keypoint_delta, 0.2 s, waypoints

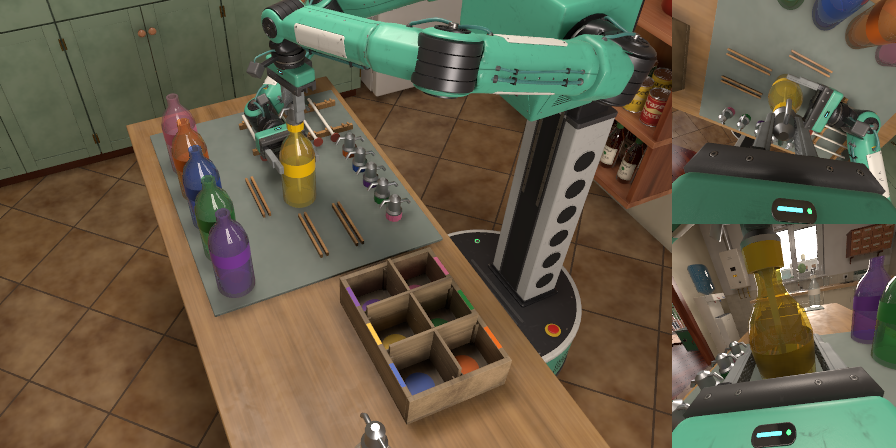R -102 937 1124, 47 -1 -88, -88 -1 -47, 79. L -101 803 1127, 2 100 -3, -62 4 79, 27. Base. Camera 1055, -1 71 70, 100 2 0

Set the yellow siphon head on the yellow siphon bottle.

R500500500492500495510501504 L505504495517499489472502525 B500500500
